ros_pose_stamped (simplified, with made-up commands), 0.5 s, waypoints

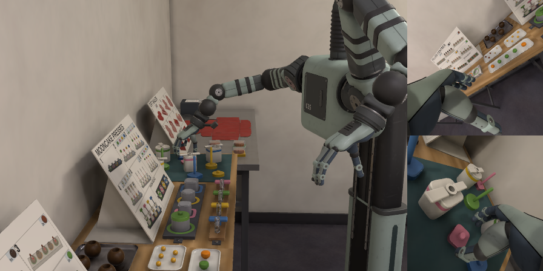R 415 -520 34, 0 1 -100, 100 10 0, 54, tips 13 6 105, 20 73 105, 5 73 105, -8 34 56. L 308 469 274, 0 0 -100, -100 0 0, 81, tips 13 10 103, 18 -89 104, 3 -89 105, -11 -90 102. Base. Camera 805 1329 625, -23 -94 -26, -97 25 -2
right_pose: {position: {x: 0.4152, y: -0.5197, z: 0.0341}, orientation: {x: -0.671, y: -0.741, z: -0.003, w: 0.001}}
right_gripper: {position: 0.0543}
right_thumb: {thumb_x: 0.0127, thumb_y: 0.0059, thumb_z: 0.1047}
right_index: {index_x: 0.0199, index_y: 0.0730, index_z: 0.1053}
right_middle: {middle_x: 0.0051, middle_y: 0.0726, middle_z: 0.1054}
right_ring: {ring_x: -0.0082, ring_y: 0.0339, ring_z: 0.0560}
left_pose: {position: {x: 0.3075, y: 0.4691, z: 0.2736}, orientation: {x: 0.707, y: -0.707, z: -0.001, w: 0.001}}
left_gripper: {position: 0.0806}
left_thumb: {thumb_x: 0.0126, thumb_y: 0.0103, thumb_z: 0.1033}
left_index: {index_x: 0.0178, index_y: -0.0890, index_z: 0.1043}
left_middle: {middle_x: 0.0033, middle_y: -0.0895, middle_z: 0.1053}
left_ring: {ring_x: -0.0106, ring_y: -0.0901, ring_z: 0.1021}
base: {forward: 0.0000, left: 0.0000, turn_left: 0.000}

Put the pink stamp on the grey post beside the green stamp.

right_pose: {position: {x: 0.4168, y: -0.5185, z: 0.0039}, orientation: {x: -0.658, y: -0.753, z: 0.002, w: 0.003}}
right_gripper: {position: 0.0545}
right_thumb: {thumb_x: 0.0126, thumb_y: 0.0062, thumb_z: 0.1047}
right_index: {index_x: 0.0198, index_y: 0.0732, index_z: 0.1053}
right_middle: {middle_x: 0.0052, middle_y: 0.0729, middle_z: 0.1054}
right_ring: {ring_x: -0.0082, ring_y: 0.0338, ring_z: 0.0562}
left_pose: {position: {x: 0.3074, y: 0.4692, z: 0.2736}, orientation: {x: 0.707, y: -0.707, z: 0.000, w: 0.000}}
